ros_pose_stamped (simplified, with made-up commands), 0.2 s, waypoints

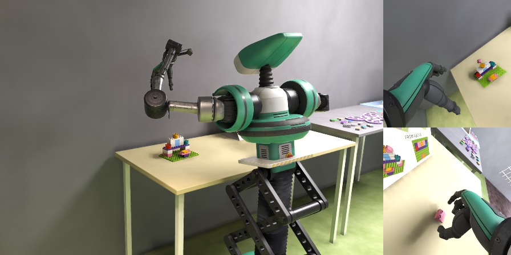R 475 -540 795, 1 1 -100, 0 -100 -1, 44, tips 15 7 120, 15 88 121, 6 44 74, -10 40 66, -21 39 60. L 489 263 1164, 0 0 -100, -100 0 0, 96, tips 15 12 123, 21 -106 124, 4 -106 125, -13 -107 122, -28 -104 102. Base. Camera -1095 1210 1428, 79 -56 -25, -57 -82 2
right_pose: {position: {x: 0.4751, y: -0.5402, z: 0.7947}, orientation: {x: -1.000, y: 0.001, z: -0.004, w: 0.003}}
right_gripper: {position: 0.0441}
right_thumb: {thumb_x: 0.0149, thumb_y: 0.0065, thumb_z: 0.1198}
right_index: {index_x: 0.0151, index_y: 0.0876, index_z: 0.1208}
right_middle: {middle_x: 0.0060, middle_y: 0.0436, middle_z: 0.0740}
right_ring: {ring_x: -0.0098, ring_y: 0.0397, ring_z: 0.0656}
right_little: {little_x: -0.0215, little_y: 0.0393, little_z: 0.0599}
left_pose: {position: {x: 0.4888, y: 0.2627, z: 1.1641}, orientation: {x: -0.707, y: 0.708, z: 0.002, w: 0.000}}
left_gripper: {position: 0.0960}
left_thumb: {thumb_x: 0.0151, thumb_y: 0.0120, thumb_z: 0.1231}
left_index: {index_x: 0.0211, index_y: -0.1057, index_z: 0.1242}
left_middle: {middle_x: 0.0040, middle_y: -0.1062, middle_z: 0.1253}
left_ring: {ring_x: -0.0125, ring_y: -0.1069, ring_z: 0.1215}
left_little: {little_x: -0.0281, little_y: -0.1044, little_z: 0.1022}
base: {forward: 0.0000, left: 0.0000, turn_left: 0.000}

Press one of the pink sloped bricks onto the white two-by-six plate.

right_pose: {position: {x: 0.4751, y: -0.5403, z: 0.7940}, orientation: {x: -1.000, y: 0.000, z: -0.004, w: 0.002}}
right_gripper: {position: 0.0442}
right_thumb: {thumb_x: 0.0148, thumb_y: 0.0063, thumb_z: 0.1198}
right_index: {index_x: 0.0152, index_y: 0.0875, index_z: 0.1209}
right_middle: {middle_x: 0.0060, middle_y: 0.0435, middle_z: 0.0734}
right_little: {little_x: -0.0212, little_y: 0.0393, little_z: 0.0600}
left_pose: {position: {x: 0.4885, y: 0.2627, z: 1.1642}, orientation: {x: -0.707, y: 0.708, z: 0.002, w: 0.000}}
base: {forward: 0.0001, left: -0.0001, turn_left: 0.000}
